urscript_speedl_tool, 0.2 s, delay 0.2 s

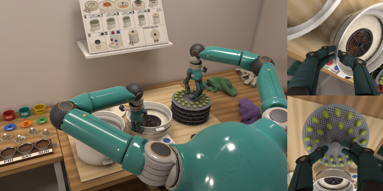R 262 730 1221, 0 100 0, 61 0 -79, 34, tips 0 -26 146, 12 25 147, -12 25 147. L -5 770 974, 11 96 25, 38 -27 89, 0, tips 0 8 144, 12 -5 145, -12 -5 146. Base. Camera 874, 1 52 85, 100 -1 0

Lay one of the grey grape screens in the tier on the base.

speedl(in_tool([-0.002, 0.003, 0.011, 0.00, 0.00, 0.00]), a=5) # right
rq_move(209) # right
set_thumb([0.000, 0.005, 0.000]) # right
set_index([0.000, -0.005, 0.000]) # right
set_middle([0.000, -0.005, 0.000]) # right
speedl(in_tool([0.001, -0.002, 0.007, 0.00, 0.00, 0.00]), a=5) # left
rq_move(255) # left
set_thumb([0.000, 0.130, 0.080]) # left
set_index([0.000, -0.100, 0.050]) # left
set_middle([0.000, -0.105, 0.055]) # left
set_base([0.000, 0.000, 0.00])
